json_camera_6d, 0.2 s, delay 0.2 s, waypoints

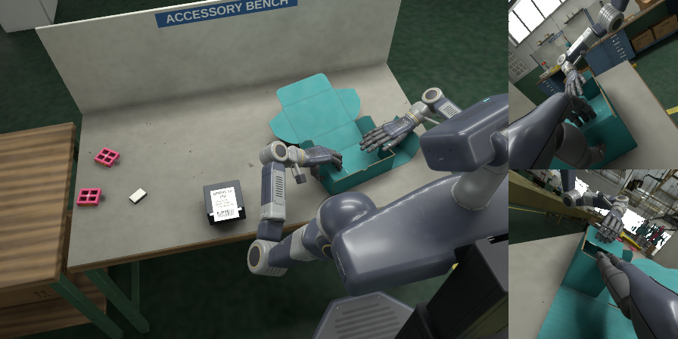R 463 -55 1465, -23 79 57, -90 4 -43, 27, tips 49 106 74, 26 143 97, 4 153 102, -17 145 97, -40 123 85. L 243 14 1361, 41 53 74, -84 54 8, 45, tips 16 -24 123, 21 -82 125, 4 -85 124, -12 -82 121, -28 -75 109. Base. Camera 1172, -6 -60 -79
{"right": {"position": [0.463, -0.055, 1.465], "rotation": [0.360, 0.612, -0.704, -0.903, 0.041, -0.427], "gripper": 0.027, "thumb": [0.049, 0.106, 0.074], "index": [0.026, 0.143, 0.097], "middle": [0.004, 0.153, 0.102], "ring": [-0.017, 0.145, 0.097], "little": [-0.040, 0.123, 0.085]}, "left": {"position": [0.243, 0.014, 1.361], "rotation": [0.359, 0.657, -0.663, -0.838, 0.539, 0.080], "gripper": 0.045, "thumb": [0.016, -0.024, 0.123], "index": [0.021, -0.082, 0.125], "middle": [0.004, -0.085, 0.124], "ring": [-0.012, -0.082, 0.121], "little": [-0.028, -0.075, 0.109]}, "base": [0.000, 0.000, 0.000]}

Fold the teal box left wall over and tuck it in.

{"right": {"position": [0.465, -0.048, 1.473], "rotation": [0.366, 0.621, -0.693, -0.904, 0.063, -0.422], "gripper": 0.032, "thumb": [0.050, 0.101, 0.080], "index": [0.026, 0.143, 0.097], "middle": [0.004, 0.153, 0.102], "ring": [-0.017, 0.145, 0.097], "little": [-0.040, 0.123, 0.085]}, "left": {"position": [0.239, 0.032, 1.379], "rotation": [0.338, 0.612, -0.715, -0.870, 0.493, 0.011], "gripper": 0.032, "thumb": [0.016, -0.024, 0.123], "index": [0.021, -0.074, 0.124], "middle": [0.004, -0.076, 0.125], "ring": [-0.012, -0.081, 0.122], "little": [-0.027, -0.075, 0.109]}, "base": [0.000, 0.000, 0.000]}
